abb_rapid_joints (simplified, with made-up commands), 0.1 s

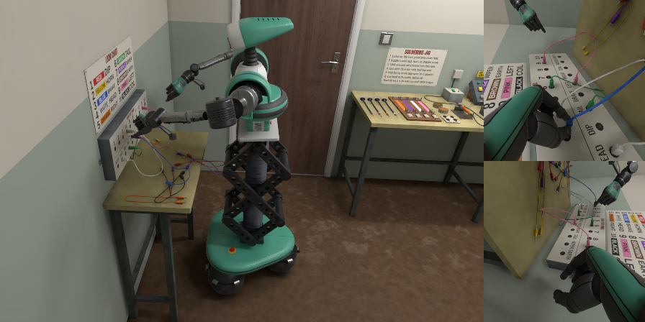R joints 31 94 -45 118 131 -21 -117, 479 -296 979, 75 0 -66, 0 100 0, 10, tips 15 29 124, 15 64 125, 7 44 74, -10 41 66, -22 39 59. L joints -42 107 32 119 -64 14 92, 515 221 1012, 74 0 -67, 0 100 0, 0, tips 10 -37 124, 17 -56 126, 6 -45 63, -10 -43 56, -22 -42 51. Torso joints 291. Base. Camera 36 1625 1768, 1 -85 -52, -100 -3 4
T_ROB_R: MoveAbsJ [31.5,94.1,-45.4,118.4,131.1,-21.4,-116.6], v10, fine, tool0;
T_ROB_R: g_MoveTo 10.1;
T_ROB_R: Set_thumb [15.1,28.8,124.5];
T_ROB_R: Set_index [15.4,63.9,125.3];
T_ROB_R: Set_middle [6.6,43.8,73.9];
T_ROB_R: Set_ring [-10.2,40.5,65.7];
T_ROB_R: Set_little [-21.8,39.1,59.4];
T_ROB_L: MoveAbsJ [-42.2,106.5,31.8,118.7,-64.2,14.3,92.2], v10, fine, tool0;
T_ROB_L: g_MoveTo 0.0;
T_ROB_L: Set_thumb [10.1,-36.7,123.8];
T_ROB_L: Set_index [16.7,-55.9,126.4];
T_ROB_L: Set_middle [6.5,-45.1,62.7];
T_ROB_L: Set_ring [-10.0,-43.4,55.7];
T_ROB_L: Set_little [-21.9,-41.9,50.7];
Set_torso [291.4];
Set_base [0.0,0.0,0.0];

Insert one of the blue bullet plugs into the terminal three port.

T_ROB_R: MoveAbsJ [31.5,94.2,-45.4,118.4,131.3,-21.4,-116.8], v10, fine, tool0;
T_ROB_R: Set_thumb [15.4,28.9,124.3];
T_ROB_R: Set_index [15.3,64.4,125.4];
T_ROB_R: Set_middle [5.7,43.7,74.1];
T_ROB_R: Set_ring [-10.3,40.5,65.0];
T_ROB_R: Set_little [-21.5,39.1,59.5];
T_ROB_L: MoveAbsJ [-43.0,107.0,32.7,118.1,-63.3,14.2,91.4], v40, fine, tool0;
T_ROB_L: Set_thumb [16.1,-54.7,117.8];
T_ROB_L: Set_index [19.8,-34.9,117.4];
T_ROB_L: Set_middle [6.4,-45.1,63.3];
T_ROB_L: Set_ring [-10.2,-43.7,55.5];
T_ROB_L: Set_little [-21.5,-41.9,50.7];
Set_base [0.2,0.0,0.0];
